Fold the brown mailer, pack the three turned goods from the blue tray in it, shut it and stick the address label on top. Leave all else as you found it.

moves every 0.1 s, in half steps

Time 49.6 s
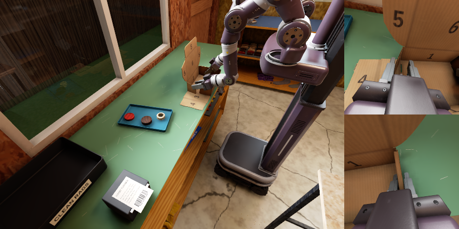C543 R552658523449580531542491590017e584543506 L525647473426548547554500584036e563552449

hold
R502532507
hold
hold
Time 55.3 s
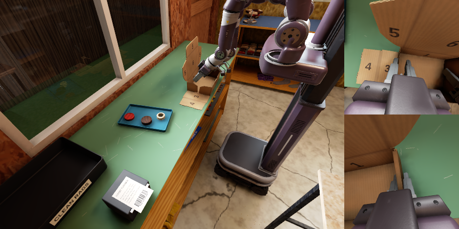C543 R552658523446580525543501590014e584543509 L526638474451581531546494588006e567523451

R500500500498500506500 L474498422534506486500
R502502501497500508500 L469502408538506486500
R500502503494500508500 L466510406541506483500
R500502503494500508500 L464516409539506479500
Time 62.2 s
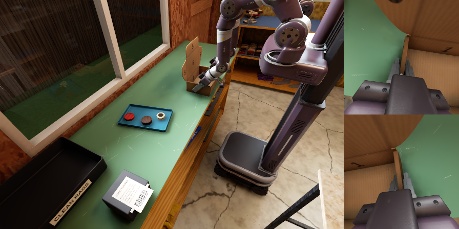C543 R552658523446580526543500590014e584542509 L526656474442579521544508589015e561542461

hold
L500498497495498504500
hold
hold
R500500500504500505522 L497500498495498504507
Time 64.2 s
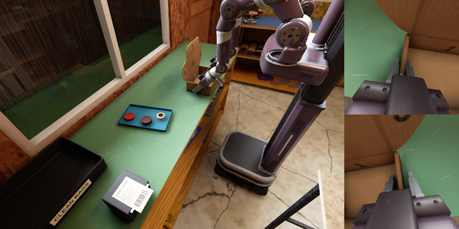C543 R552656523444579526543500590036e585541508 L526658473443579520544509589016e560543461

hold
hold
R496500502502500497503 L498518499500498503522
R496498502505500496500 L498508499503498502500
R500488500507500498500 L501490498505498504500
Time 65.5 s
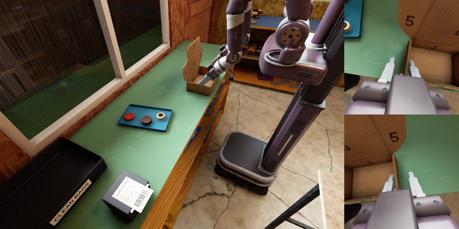C543 R566635524443577528543498590039e594521508 L535635462442577526544502590038e566521448

R538472506498500503500 L523466467504500501500
R519488505 L512484484
L504494495
hold
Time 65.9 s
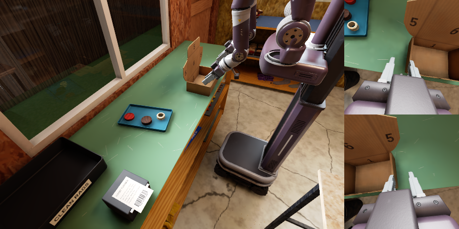C543 R570631525442577527542500591039e596518510 L538630458442577528544500590038e568517444

hold
hold
hold
R504500498
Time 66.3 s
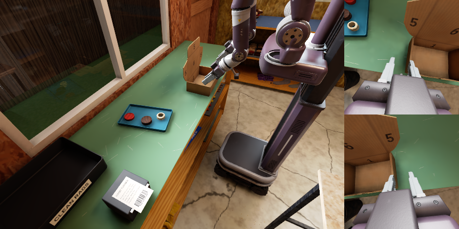C543 R570631525442577527543500590039e596518510 L538630458442577528544500590038e568517444

R507500498
hold
R506498499
hold
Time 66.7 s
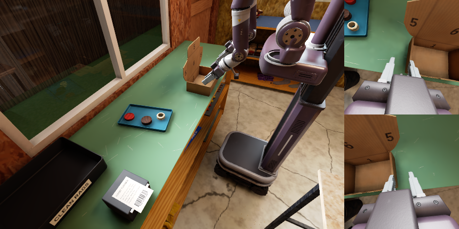C543 R571631524442577527543500591039e596519509 L538630458442577528544500590038e568517444

hold
hold
B499506502
B497518505
B494533508
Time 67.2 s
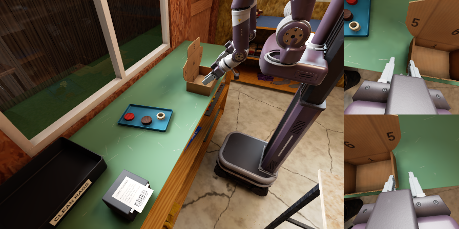C543 R570632522442577526542501591039e595519506 L537630456442577527543501590038e567517440

L499500489503500500500 B492545511
B491554513
B490560514
B489562515
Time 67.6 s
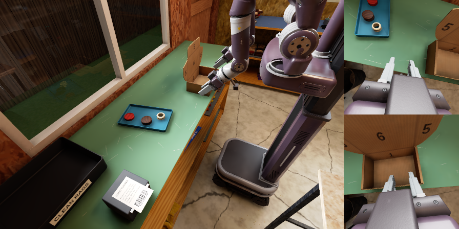C543 R561631501441577525539500592039e585518483 L530630433441576526540500592038e559517416

B490559515
B491553514
B492544511
B494532508
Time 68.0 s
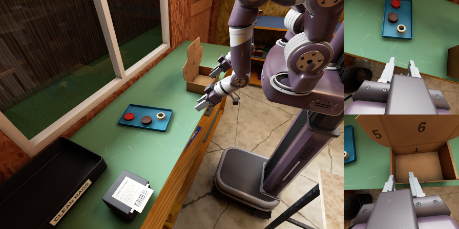C543 R549631471440577523535500594039e576519459 L522630402440577523536500593038e553517391

L504498505 B497518504
R504500508
hold
hold
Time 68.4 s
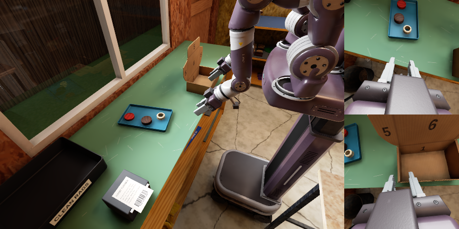C543 R548631467440577522534500594039e574519455 L521630398440577523535500594038e552517387

hold
hold
hold
hold
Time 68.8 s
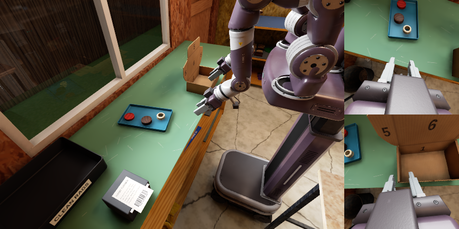C543 R548631467440577522534500594039e574519455 L520630398440577523535500594038e551517386

hold
hold
Re502500501 Le486502505
Re503500502 Le473502509
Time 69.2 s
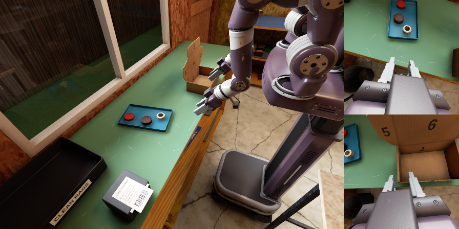C543 R548631467440577522534500594039e574519455 L520630398440576523535500594038e550517386

hold
R503498502 L502500501500500500525
R515498524500504500500 L483500519499500494500
R527496553501510498500 L459502544498502486500
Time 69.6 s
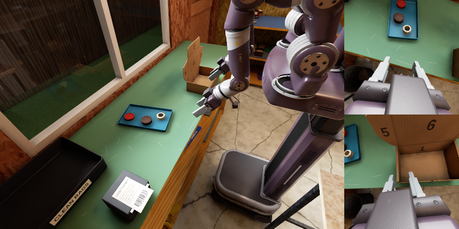C543 R549631469440577523535500594039e574519456 L519631399441578523535499594063e548517388

R538496582501514498500 L435506569495502476500
R546496598501516498500 L424508580492502468500
R542498587501514498500 L432506572492502468500
R533498566502512497500 L451504554491502473500
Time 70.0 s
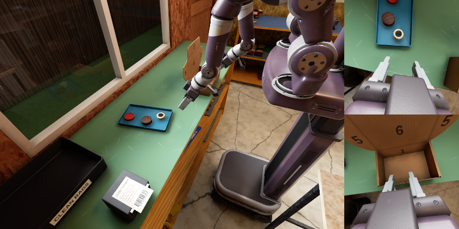C543 R556631487444578529544499590039e578518474 L504633414458589519536497593063e545515395

R528496549502510497500 L464502538491500476500
R526494545503510500500 L466500537491500476500
R529496560503512500500 L453510532488502473500
R538498585501514498500 L433524525481502465500
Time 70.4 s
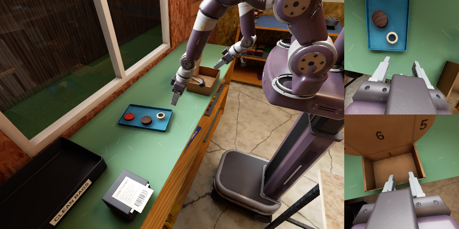C543 R562630499447578534551497586039e583517485 L494634422476596512536497593063e539518399

R546498601501518498500 L424534504480500464500
R550496606501518498500 L424542477485500471500
R551494605501518498500 L440538464492500481500
R553494601503518500500 L464526468496500489500
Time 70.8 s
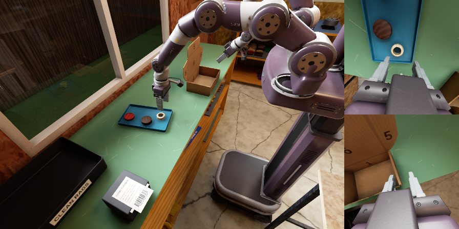C543 R571630521452578540561497579039e597516502 L478642420498600501536500593063e526537399

R552494603502518501500 L485512481498500496500
R551494605500518503500
R549496603500516503500
R547496599499516504500
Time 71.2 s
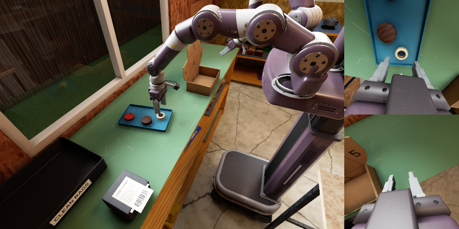C543 R582630543456577546570498571039e611516512 L476644418500600500536500593063e525541398

R540494586499514504500
R530494563500510503500
R518496536500506500500
hold
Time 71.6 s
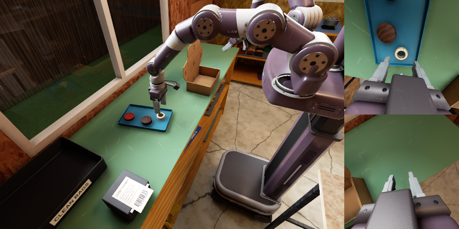C543 R588629558458577548575500566039e618517517 L476644418500600500536500593063e525540398

hold
hold
hold
hold
R500496497 L500498497
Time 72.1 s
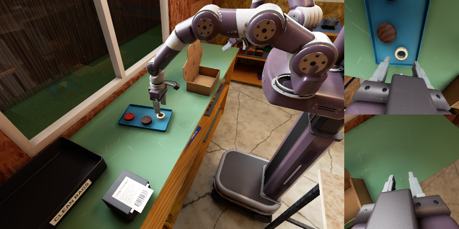C543 R588629558458577548576500566039e618517517 L476644418500600500536500593063e525540398

R498496496
L501498496
hold
hold
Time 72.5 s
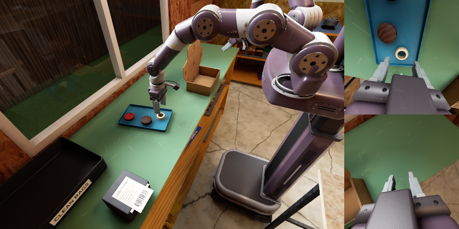C543 R587629558458577548576500566039e617516516 L476644417500600500536500593063e525540398

Re503504492 L498514499
L497532500
L497544500
L497546500
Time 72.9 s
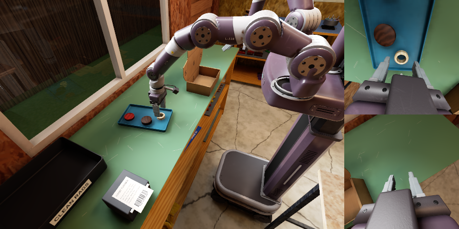C543 R588629558458577548576500566039e618517515 L475651418500600500536500593063e524546399

L501546498
L501538498
L502528497
L501518498
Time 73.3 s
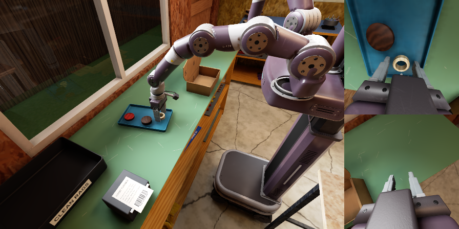C543 R588629558458577548576500566039e618517515 L475659418500600500536500593063e523554399

hold
L501500498
hold
hold
L501498498500500500460
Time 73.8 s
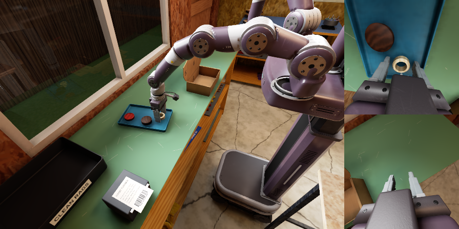C543 R588629558458577548576500566039e618517515 L475659418500600500536500593063e523555399

L501498498500500500460
L501498498500500500460
L501500498500500500490
L501500498500500500490
L502500497500500500490
L502498497
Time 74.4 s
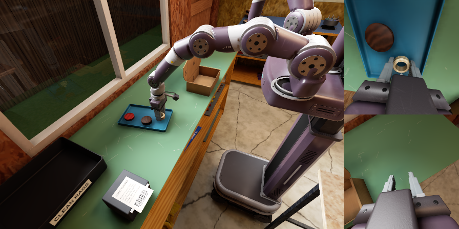C543 R588629558458577548576500566039e618517515 L475659418500600500536500593043e523555399

L501490498
L501478498
L503456500
L508434503
